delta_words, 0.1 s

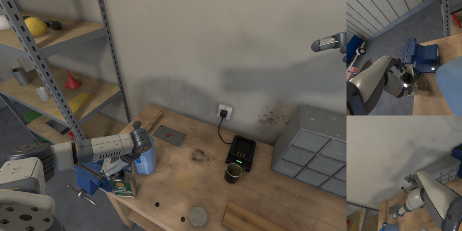R 249 90 263, -52 50 69, 83 14 53, 96, tips 15 -12 123, 21 106 124, 4 106 125, -13 107 122, -28 104 102. L -207 601 338, 0 100 -1, 99 0 10, 53, tips 15 -13 124, 24 -81 125, 6 -80 125, -10 -40 66, -22 -39 60. Camera 761, 0 67 74, 100 0 0

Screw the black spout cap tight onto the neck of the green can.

R right 0 L right 0 ccw 4 close 1t500500500i500500500m500499500r500500500l500500500
